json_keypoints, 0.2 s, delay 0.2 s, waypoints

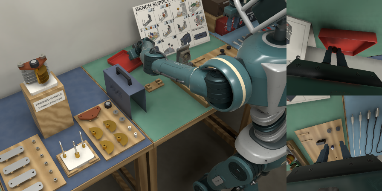R 494 -333 157, 0 0 -100, 0 -100 0, 35. L 746 132 30, 70 0 -71, 0 100 0, 16. Base. Camera -458 839 1001, 63 -40 -67, -57 -82 -4
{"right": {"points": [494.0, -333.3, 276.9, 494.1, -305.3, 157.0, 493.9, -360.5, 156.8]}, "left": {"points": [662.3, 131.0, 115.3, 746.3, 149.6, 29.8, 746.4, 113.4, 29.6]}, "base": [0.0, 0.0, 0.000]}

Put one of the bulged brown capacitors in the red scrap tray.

{"right": {"points": [494.5, -332.7, 276.9, 493.6, -305.3, 156.9, 494.1, -360.5, 157.0]}, "left": {"points": [663.5, 130.8, 113.8, 747.6, 141.4, 28.2, 747.7, 121.0, 28.2]}, "base": [-0.7, 0.0, 0.000]}
